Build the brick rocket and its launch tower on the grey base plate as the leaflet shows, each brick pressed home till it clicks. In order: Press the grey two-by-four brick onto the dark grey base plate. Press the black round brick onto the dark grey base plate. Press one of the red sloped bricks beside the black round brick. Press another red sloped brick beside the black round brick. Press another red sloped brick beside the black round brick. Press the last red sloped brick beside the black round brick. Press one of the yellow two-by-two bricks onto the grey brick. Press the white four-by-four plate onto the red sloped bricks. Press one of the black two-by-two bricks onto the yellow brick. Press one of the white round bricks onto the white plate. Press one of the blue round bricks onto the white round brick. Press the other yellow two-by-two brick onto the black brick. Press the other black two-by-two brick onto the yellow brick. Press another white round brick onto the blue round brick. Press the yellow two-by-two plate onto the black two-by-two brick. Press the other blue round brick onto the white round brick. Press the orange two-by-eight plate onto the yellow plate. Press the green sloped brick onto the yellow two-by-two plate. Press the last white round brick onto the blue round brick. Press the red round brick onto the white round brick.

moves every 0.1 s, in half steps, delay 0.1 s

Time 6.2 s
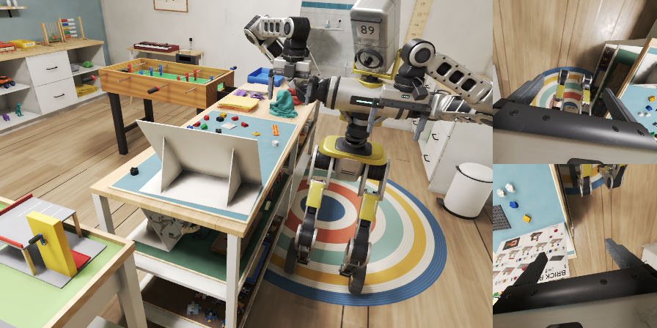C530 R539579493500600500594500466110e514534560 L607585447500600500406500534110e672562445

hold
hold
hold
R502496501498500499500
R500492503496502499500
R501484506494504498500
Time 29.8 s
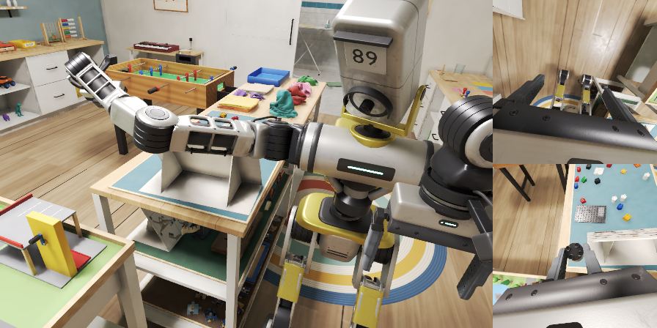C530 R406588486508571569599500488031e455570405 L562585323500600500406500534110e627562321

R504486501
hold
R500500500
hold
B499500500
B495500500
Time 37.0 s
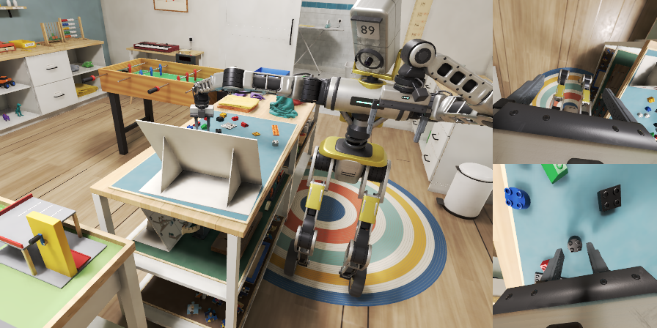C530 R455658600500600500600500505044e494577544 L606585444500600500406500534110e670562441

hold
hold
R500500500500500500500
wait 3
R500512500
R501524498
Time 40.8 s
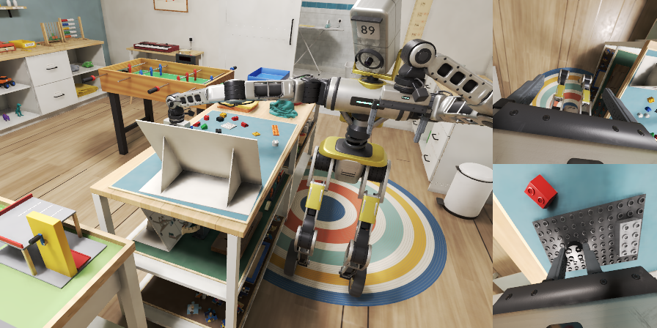C530 R432661562500600500591500457030e495585533 L606585443500600500406500534110e670562441

R499510502
R500514500
R500520500
R500520500
hold
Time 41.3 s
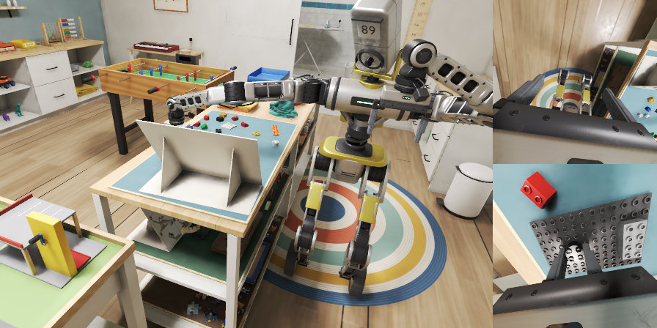C530 R432664562499600500591501458030e495587534 L606585443500600500406500534110e670562441

R500508500
R500502500
R500500500
hold
hold
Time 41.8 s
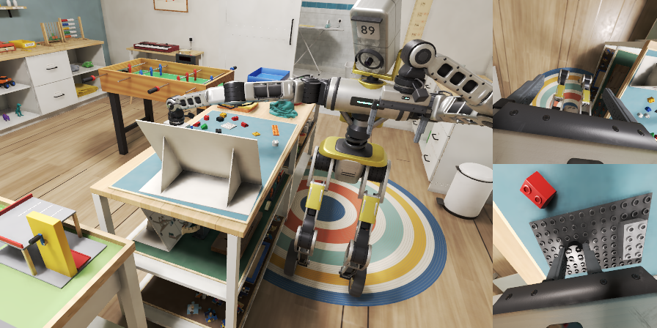C530 R432664562500600500591500458030e495587533 L606585443500600500406500534110e670562441

R500500500500500500515
R500500500500500500513
hold
hold
R500490500
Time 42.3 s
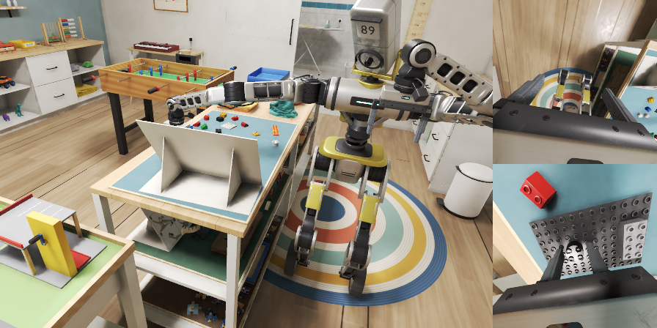C530 R432664562500600500591500458043e495587533 L606585443500600500406500534110e670562441

R500470500
R512458511
R529458532500502500500
R551468559500504500500
R571480581501508498500
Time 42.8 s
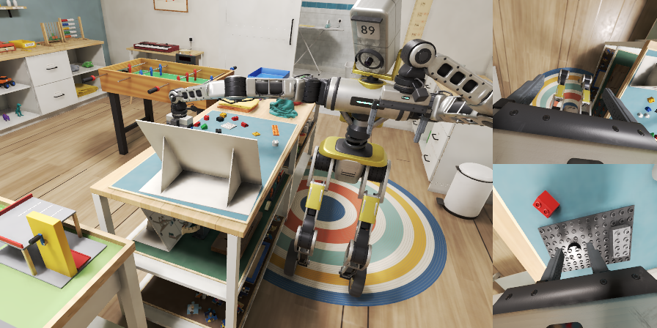C530 R436656566499600500590501457043e496581531 L606585443500600500406500534110e670562441

R585490597501512498500
R590494600500514500500
R591496602500514500500
R588496602500514500500
R588496602501516498500
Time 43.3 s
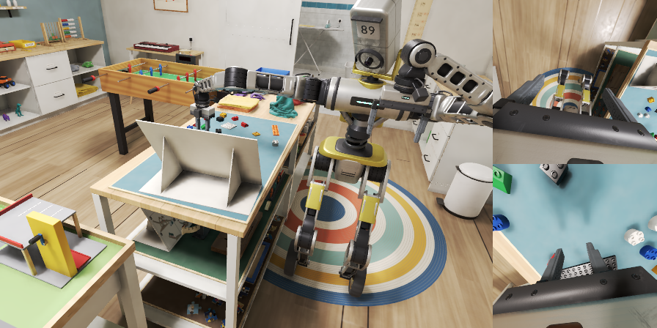C530 R457653589499600500585501448043e496574533 L606585443500600500406500534110e670562441

R591498602500518497500
R588498602500518500500
R588498602500516500500
R590500600500516500500
R591500602500514500500
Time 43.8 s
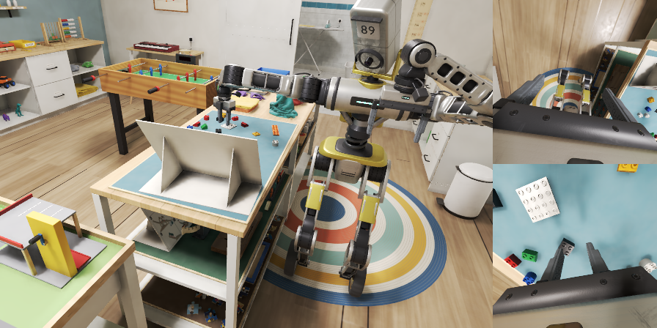C530 R483653619500600500576500435043e494575549 L606585443500600500406500534110e670562441

R586502598500512500500
R578504592501510498500
R568508579501508498500
R556514562500506500500
R539520542500504500500
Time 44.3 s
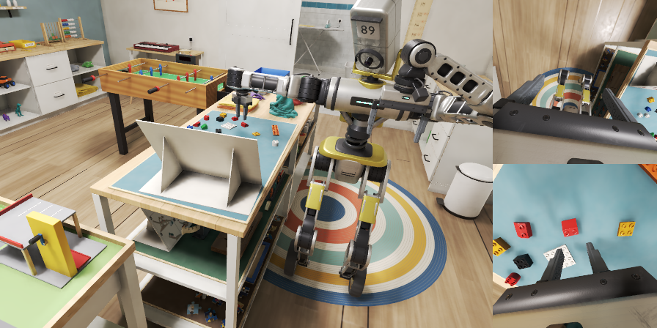C530 R504654643500600500569500427043e496582571 L606585443500600500406500534110e670562441

R519526522
R507522508
hold
hold
hold
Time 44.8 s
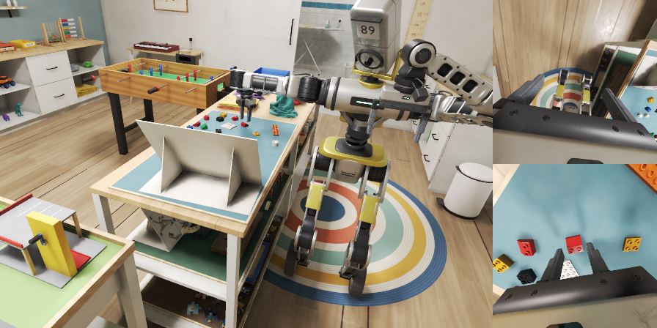C530 R508658647500600500568500427043e499585578 L606585443500600500406500534110e670562441

hold
hold
R497512500
R497524500
R498530499
R500528500
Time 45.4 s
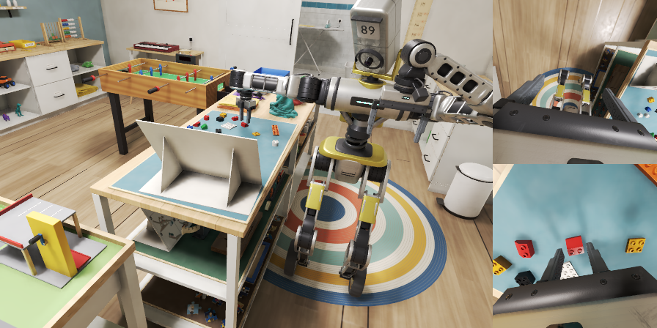C530 R507662647500600500568500427043e499586579 L606585443500600500406500534110e670562441

R500522500
R500514500500500500460
R500506500502500501460
R500502500502500501465
hold
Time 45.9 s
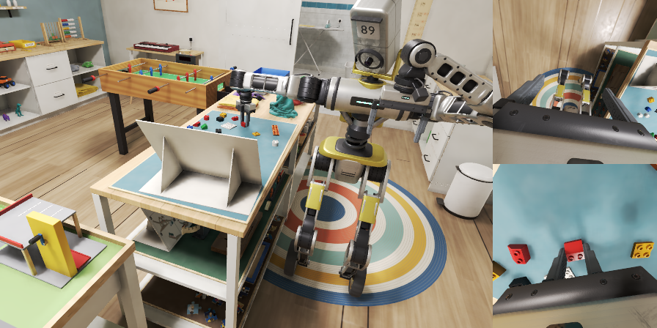C530 R508666647500600500568500427031e499586580 L606585443500600500406500534110e670562441

R498498499
R495486496
R490470490
R473466470500498500500
R451470445498494499500
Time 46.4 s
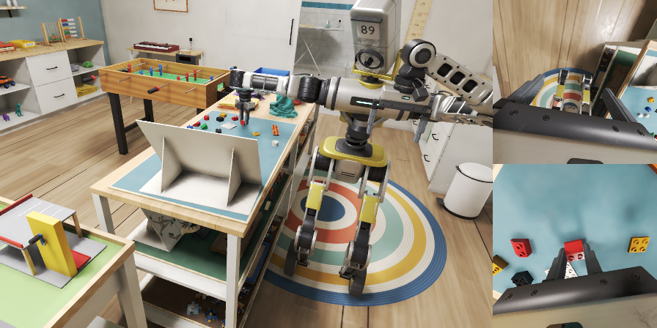C530 R506662646500600500568501427031e499585578 L606585444500600500406500534110e670562441

R431476425498492499500
R420484414500490500500
R416488409500488500500
R416490409500486500500
R416492409500484500500
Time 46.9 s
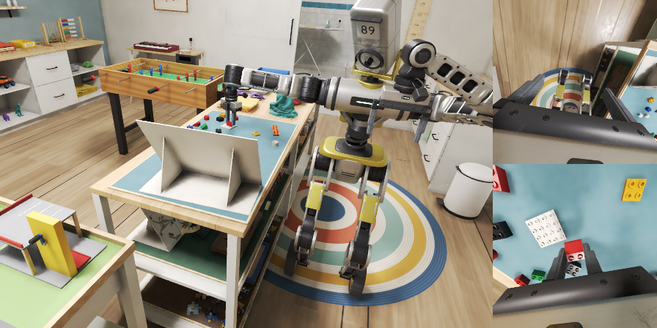C530 R489657627500600500574500432031e494577559 L606585443500600500406500534110e670562441

R414492408500484500500
R414490408500484500500
R414492408497484500500
R415494411497484500500
R415494411500484500500
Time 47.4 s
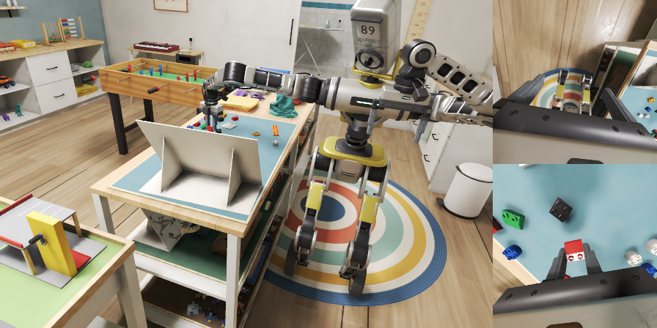C530 R464654600500600500584500445031e495571542 L606585443500600500406500534110e670562441

R416494409500484500500
R418496410500486500500
R423502419499490502500
R433510429499492502500
R453522447
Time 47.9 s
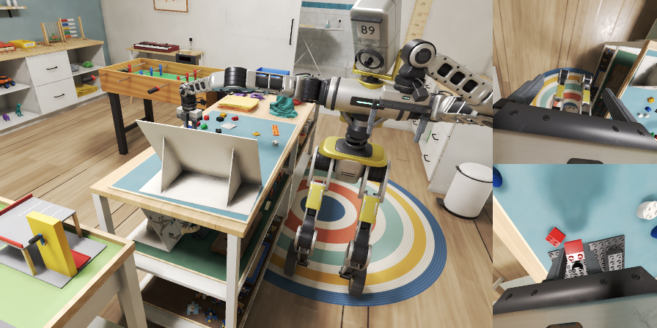C530 R442654577500600500590500456031e495574535 L606585443500600500406500534110e670562441

R468532463
R483532480
R493526490
R498514496
hold
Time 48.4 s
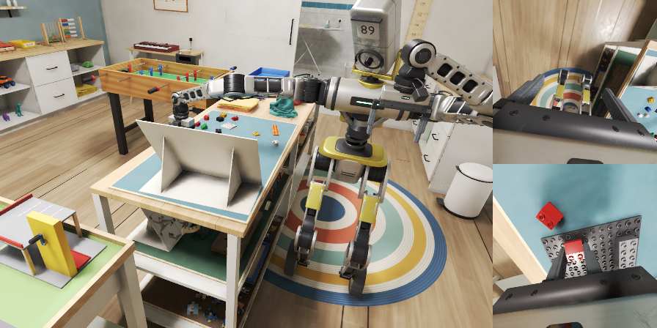C530 R436661569500600500590500457031e495581536 L606585443500600500406500534110e670562441

hold
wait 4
R500504497
R498508496
R498508496
R498506499
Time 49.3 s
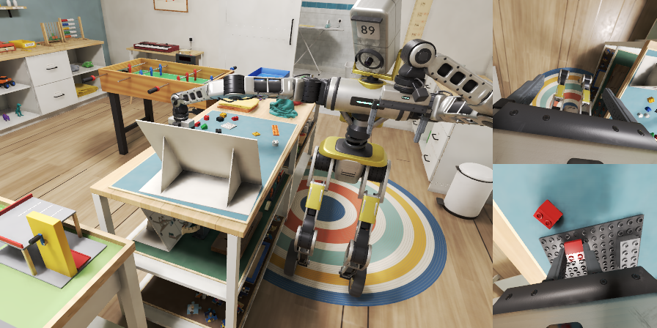C530 R436662569500600500590500457031e495581536 L606585443500600500406500534110e670562441

R498506499
R500508500
R500514500
R500520500
R500520500500500500500
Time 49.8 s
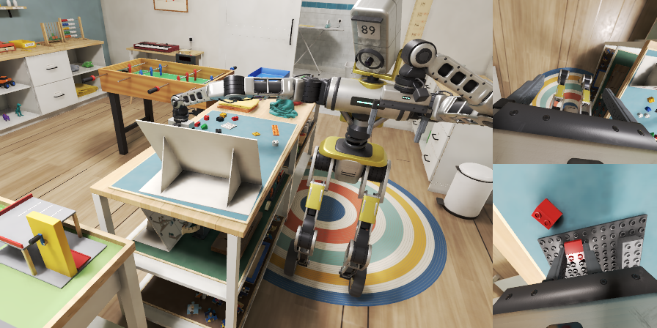C530 R436664569499600500590500457031e494583536 L606585443500600500406500534110e670562441

hold
R500508500
R500502500
hold
hold
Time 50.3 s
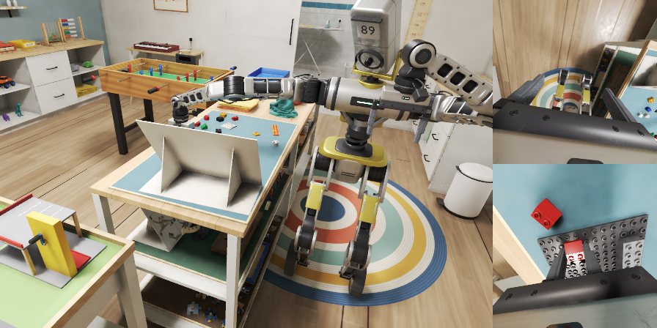C530 R436664569500600500590500457031e494583536 L606585443500600500406500534110e670562441

hold
R500502500500500500515
R500502500500500500513
hold
hold
R500496500
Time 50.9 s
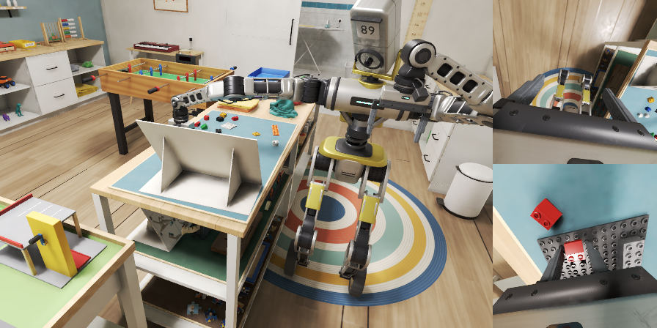C530 R436664569500600500590500457044e494583536 L606585443500600500406500534110e670562441

R500480500
R500462503500498500500
R504456525500488503500
R505460554504476505500
R506470588507454508500
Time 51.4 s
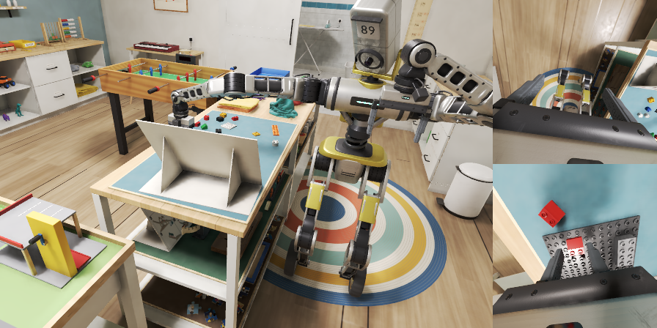C530 R436658570499600500592501460044e495579535 L606585443500600500406500534110e670562441

R508482612508436509500
R511492618512426511500
R510494610513422512500
R507494603517420510500
R507496603520422510500
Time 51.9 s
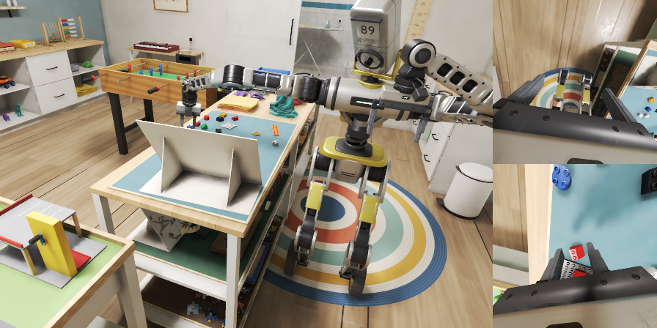C530 R438653598488599505598511516044e494575548 L606585444500600500406500534110e670562441

R507498603521422508500
R509498607522424507500
R508498609522428507500
R509502607522436507500
R508512589519450504500
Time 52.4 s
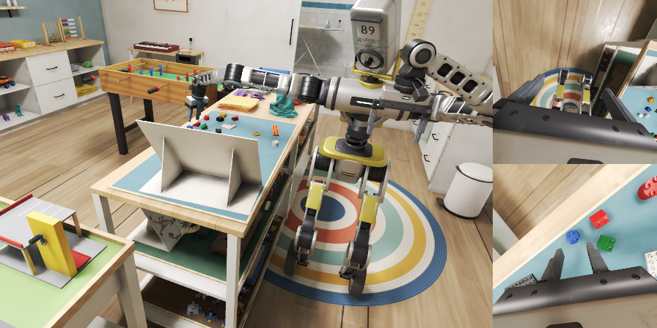C530 R440652626476596510563508577044e495578565 L606585443500600500406500534110e670562441

R507520568513466502500
R503524540506482502500
R501522518503494502500
R498514503
hold
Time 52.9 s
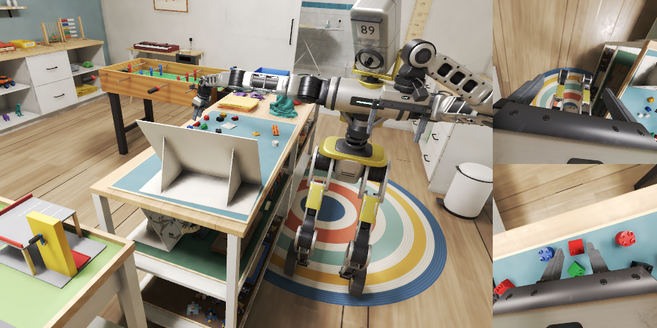C530 R442657641470595512540500592044e498586578 L606585444500600500406500534110e670562441

R500500500500500500500
hold
hold
hold
R500512500
R500524500
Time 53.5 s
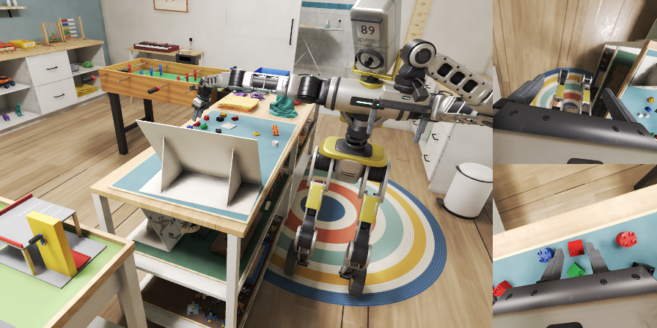C530 R442658641470594513540500592044e499586578 L606585443500600500406500534110e670562441

R500530500
R500530500
R500522500
R500514500500498500460
R500506500500500500460
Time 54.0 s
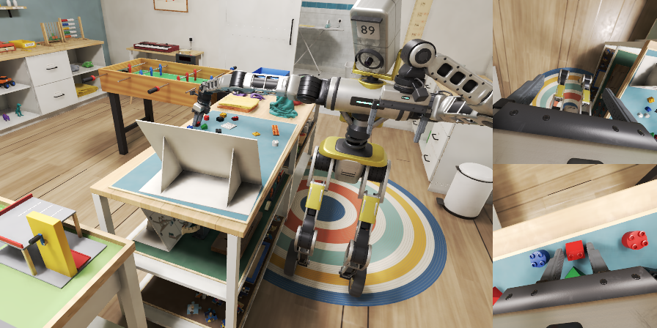C530 R441664641470594513539500592044e500588580 L606585443500600500406500534110e670562441

R500502500500500500465
hold
R500496500
R500484497
R498468489
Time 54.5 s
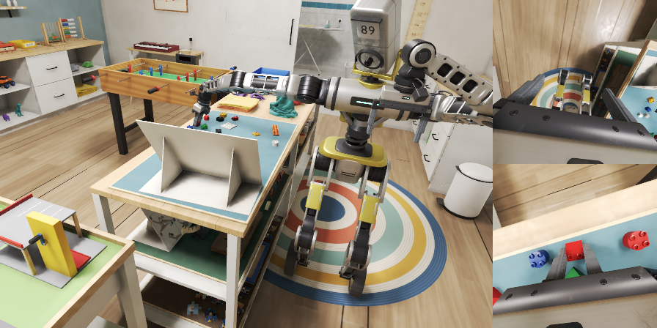C530 R441664641470594513539500592031e500589581 L606585444500600500406500534110e670562441

R490456460
R481452428
R475456401501502498500
R473466387e486448402
R472478378
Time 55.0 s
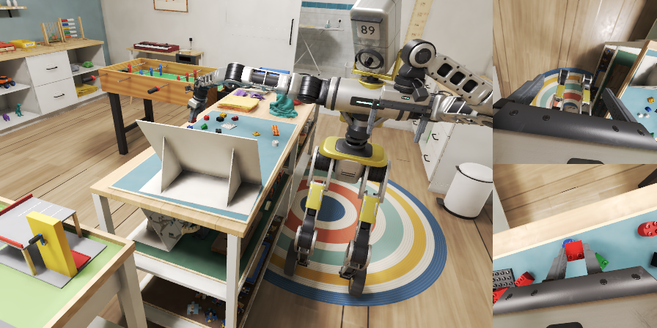C530 R437653625470594513540500592031e495578566 L606585443500600500406500534110e670562441

R471488375498502499500
R468494376
R469500379500502500500
R469502379500502500500
R468504380
